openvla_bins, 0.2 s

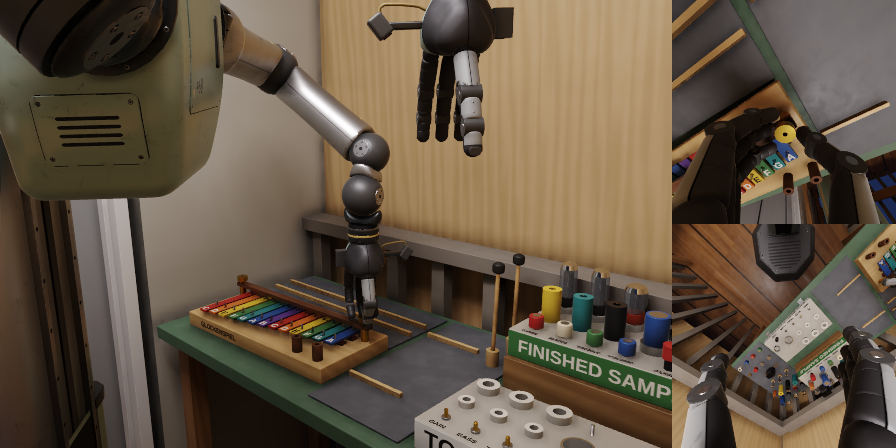R 133 -100 674, 2 97 23, -4 -23 97, 126, tips 0 -75 145, 23 74 147, 0 74 147, -23 74 147. L 55 173 1173, 3 97 24, 15 23 -96, 27, tips 0 23 145, 23 -14 144, 0 -22 147, -23 -14 144. Base. Camera 531, -3 -97 -24

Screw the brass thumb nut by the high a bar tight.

128 128 128 128 128 128 255 128 128 128 128 128 128 128 128 128 128 128 128 129 128 128 124 51 108 69 128 128 128 128 125 129 128 129 128 128 125 129 128 128 128
